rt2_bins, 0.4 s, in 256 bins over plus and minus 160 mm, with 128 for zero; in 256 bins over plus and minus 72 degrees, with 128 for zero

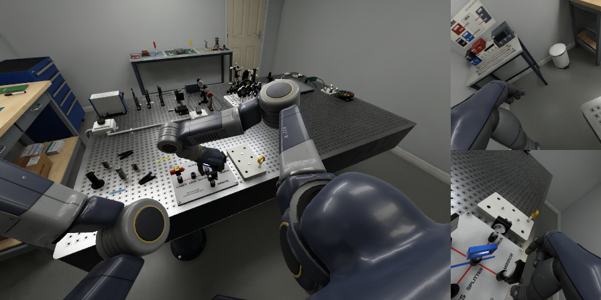R 472 -262 119, 1 -2 -100, -23 -97 2, 41, tips 15 8 124, 15 85 125, 6 43 74, -10 40 66, -22 39 59. L 424 254 334, 5 -6 -100, -11 -99 5, 96, tips 15 12 123, 21 -106 124, 4 -106 125, -13 -107 122, -28 -104 102. Base. Head -36 42. Camera 102 -51 606, 60 -44 -67, -59 -80 0

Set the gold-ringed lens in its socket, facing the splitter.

0 118 85 153 129 128 132 145 128 128 128 128 128 128 128 128 128 128 128 128 128 128 128 128 128 128 128 128 128 0 128 128 128 128 128 128 128 128 128 128 128 128 128 128 128 128 128 128 128 128
